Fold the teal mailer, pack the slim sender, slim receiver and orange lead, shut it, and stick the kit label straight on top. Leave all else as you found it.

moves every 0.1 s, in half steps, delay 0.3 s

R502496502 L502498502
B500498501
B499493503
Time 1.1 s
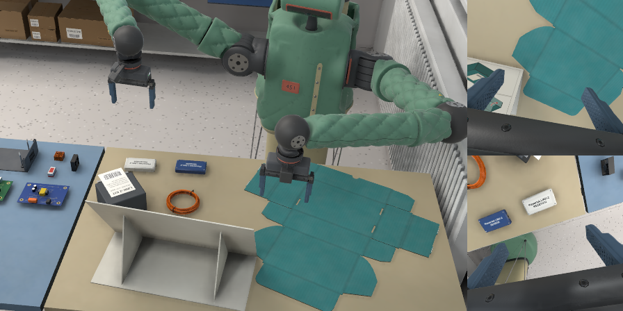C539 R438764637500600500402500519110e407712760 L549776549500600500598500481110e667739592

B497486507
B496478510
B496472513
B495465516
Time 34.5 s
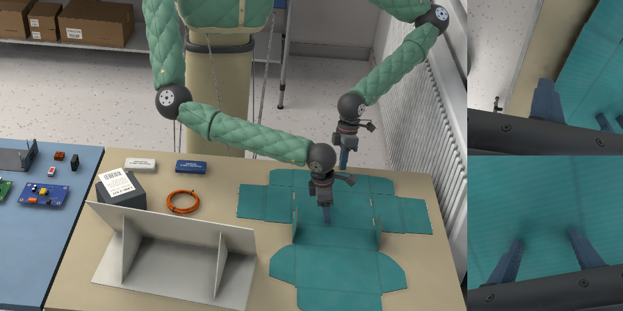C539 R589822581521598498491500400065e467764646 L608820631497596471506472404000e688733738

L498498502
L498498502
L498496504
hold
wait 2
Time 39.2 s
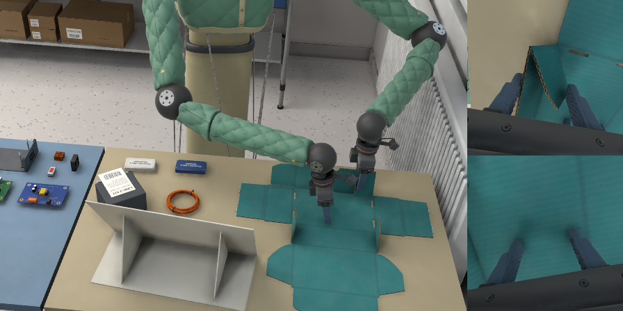C539 R589822581521598498491500400066e467764646 L616811606500600500491500400055e680736713

hold
hold
R496510502
R496494498 L500498504502500500497
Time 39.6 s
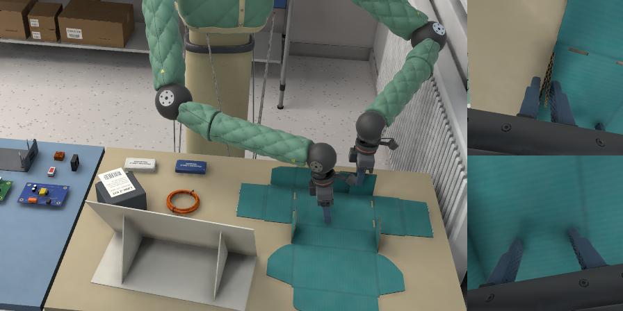C539 R589822581521598498491500400066e467764646 L615811605500600499491499400013e680737713

R498480500500500500534 L500498504502500500497
R510474525 L501496506504500500497
R521482552
R516500543 L496496504
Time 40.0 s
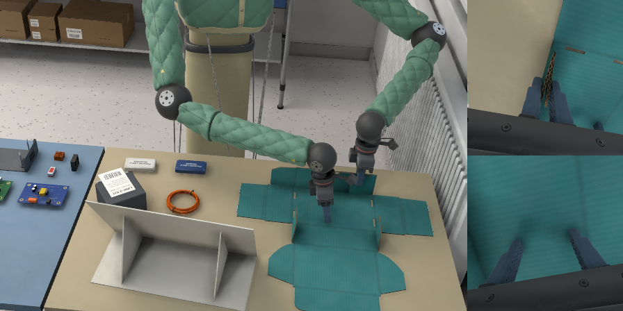C539 R589821581521598498491500400066e467764646 L615811605500600499491499400012e680736713

R503512516
R498518504e518494498
R498514500
R498510500
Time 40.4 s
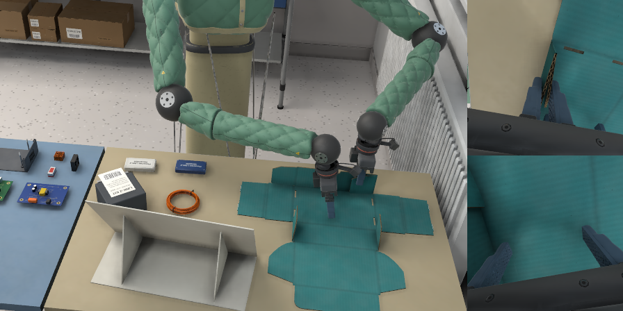C539 R592819588521598498491500400100e467766648 L616811606500600500491500400011e680736713

R496514502
hold
hold
L498496502500500498523
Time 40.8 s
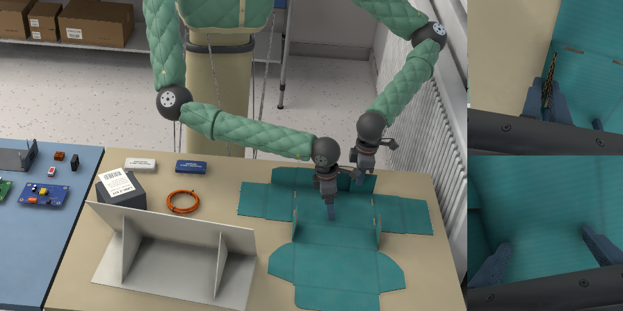C539 R593822588521598498491500400100e468765648 L616811606500600500491500400011e680736713

hold
hold
hold
hold
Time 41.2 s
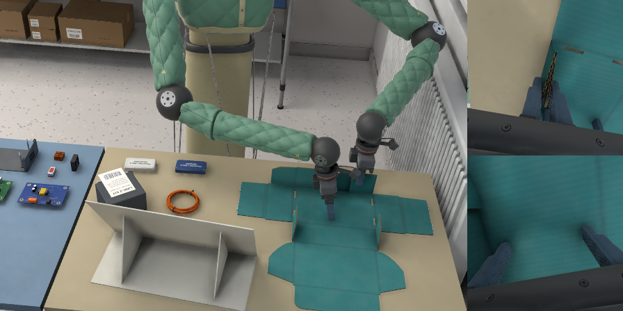C539 R593822588521598498491500400100e468765648 L616811606500600499491500400011e680736713

hold
L500474502
L502434502
L506418483500500500540
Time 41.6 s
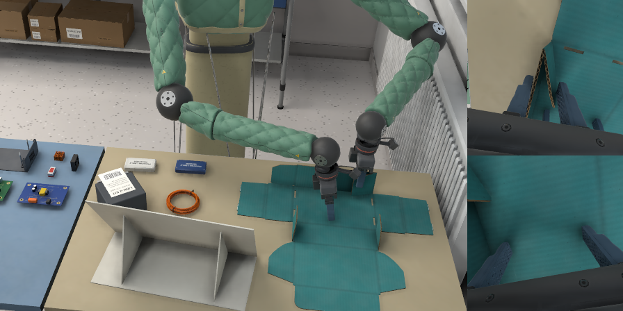C539 R593822588521598498491500400100e468765648 L616811606501600500491500400034e680736713

L513436451500500500540
L517464422500500500540
L516484408502500500540
L515496404502500500540
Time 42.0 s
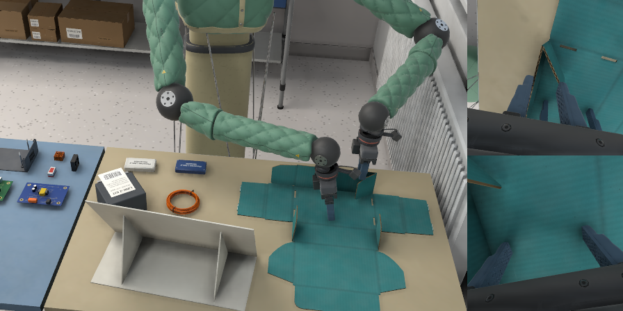C539 R593822588521598498491500400100e468765648 L617800604501600500491500400034e682733712

L513502402504502500536
L511506407504502498500
L509508403504502498500
L508518411506502497500
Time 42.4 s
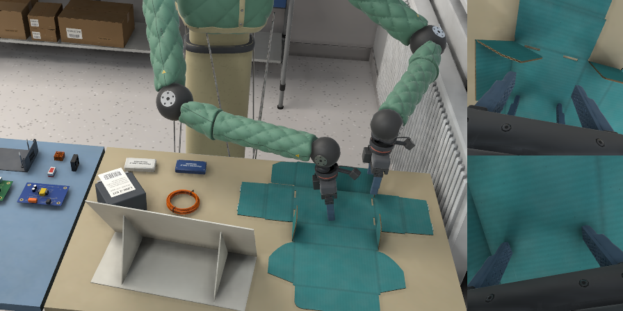C539 R593822588521598498491500400100e468765648 L621796585500600501491501400091e675735699

L503532425504502498500
L499552450502502498500
L495568484
L495558507
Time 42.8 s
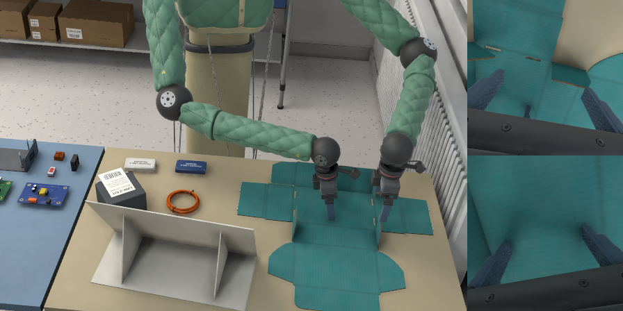C539 R593822588521598498491500400100e468765648 L623799564501600506490506401110e662736681

L499526514
L500502518
R496514500 L500488520e504496500
L500476524
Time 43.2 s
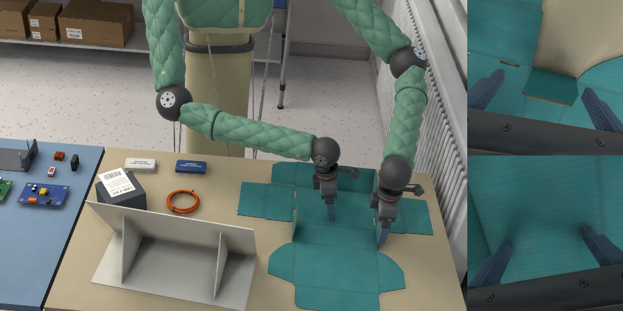C539 R593822588521598498491500400100e468765648 L622812558501600507489507401110e655741676

L503464534502500500500
L504460546504500500500
L505462552506500499500
L505466556508500499500
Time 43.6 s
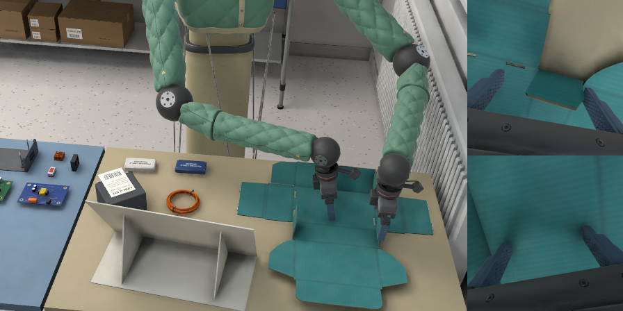C539 R593822588521598498491500400100e468766648 L623810561501600506489506401110e658740679

L505474558510500499500
L506482560510500499500
L506492562510500501500
L506502562
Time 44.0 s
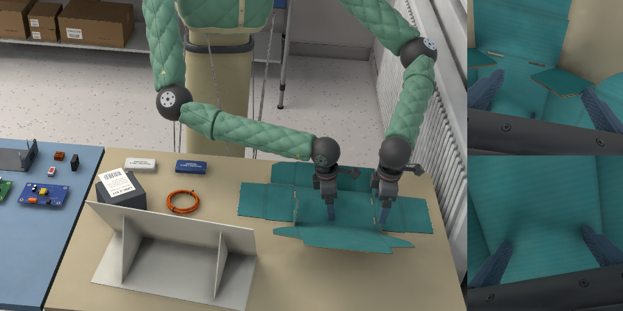C539 R593822588521598498492500400100e468765647 L624802571502600508488508401110e665737686

L506514560
L503518550502500500500
L501516530498500500500
R498494502500504500500 L499514506494498501475
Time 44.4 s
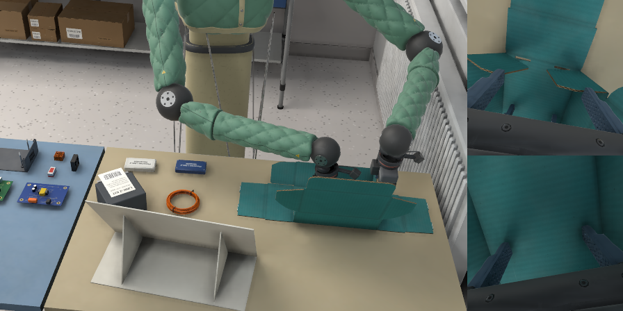C539 R593822588521598498492500400100e468765647 L626799583502599512488512401110e672735694

R503460506500506500500 L497520490492500501500
R499422510500506500470 L497526484488500501460
R483398514 L495526484484500501476
R466400523498500502500 L495522490486500501500
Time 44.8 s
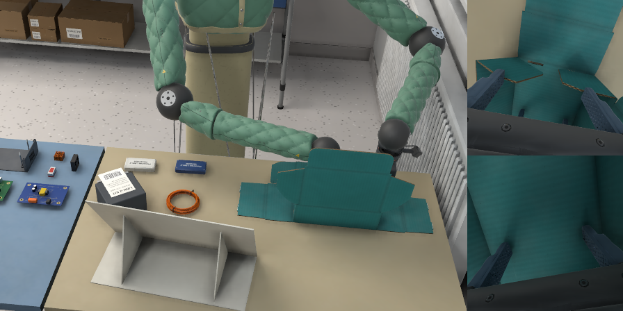C539 R592821588521598498491500400100e468765648 L626801589501600510489510401102e675735699

R451412537497500508500 L496524496
R439444552495500514500
R432476565494500521500 L496526502
R429498575492502525500
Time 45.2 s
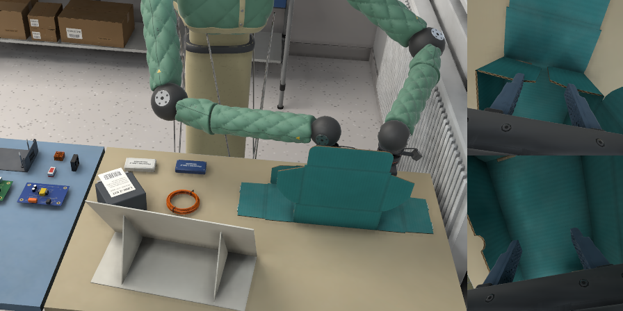C539 R590803592520598497489499401070e463763644 L626803585500600501488501401059e675736701

R427508581492502523500
R431512581492500517500e453514508 L498524504502500500500
R433516581489500509500
R432522585488500505500
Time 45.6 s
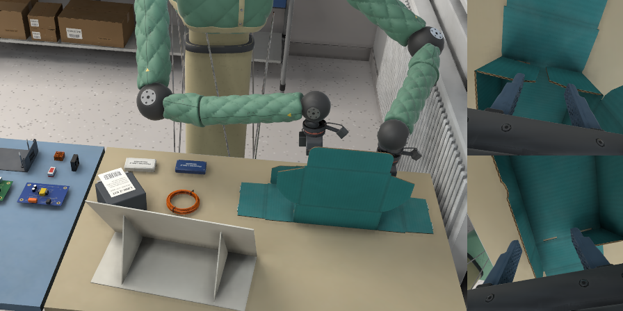C539 R575795605506599491488492401070e452764644 L626803585500600499489499401058e675736701

R434524584490500503500 L496524502
R448518565492500503500
R477508530
hold
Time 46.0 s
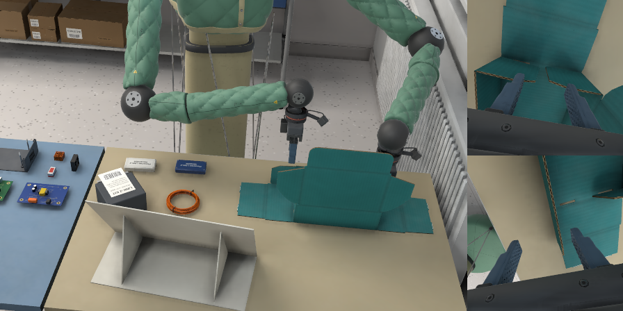C539 R561799623499598483489483402070e439769648 L626803585500600499488499401058e675736701

hold
hold
hold
R496496502
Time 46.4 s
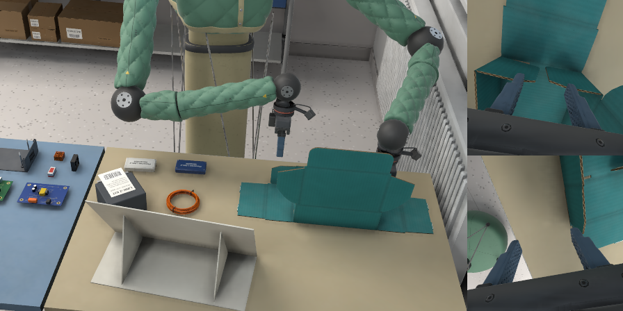C539 R554802631498598479489479403070e432771651 L626803585501600499489499401058e675736701

hold
R498498502
hold
hold
